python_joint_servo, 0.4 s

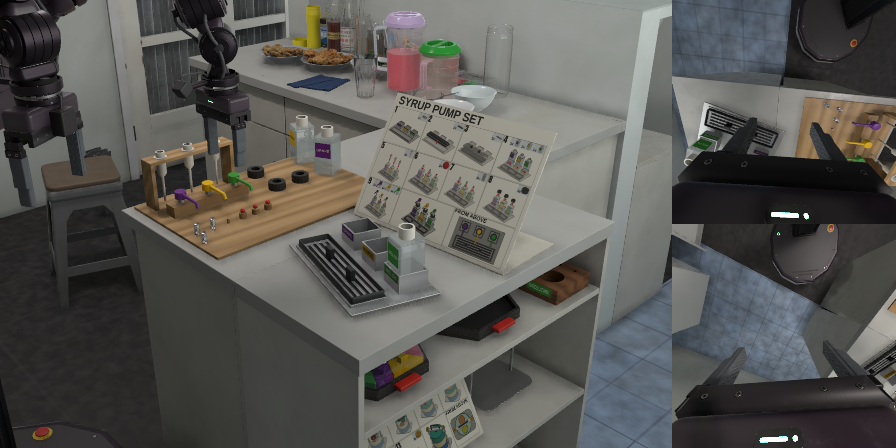R joints 135 46 -118 123 -79 28 161, 401 -190 349, 0 0 -100, 0 100 0, 110. L joints 119 38 -122 102 -72 19 -149, 490 195 263, 0 1 -100, -87 50 1, 76. Torso joints 814. Base. Camera 1121 -1076 783, -28 86 -43, 95 30 -1
right.servo_j([2.354, 0.809, -2.060, 2.139, -1.384, 0.492, 2.816])
right.gripper.move(0.110)
left.servo_j([2.070, 0.663, -2.135, 1.788, -1.257, 0.324, -2.601])
left.gripper.move(0.076)
torso.move(0.814)
base.move(0.000, 0.000, 0.000)

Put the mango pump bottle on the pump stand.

right.servo_j([2.351, 0.806, -2.063, 2.133, -1.383, 0.491, 2.812])
left.servo_j([2.068, 0.659, -2.136, 1.781, -1.256, 0.326, -2.604])
base.move(-0.108, 0.047, 0.002)
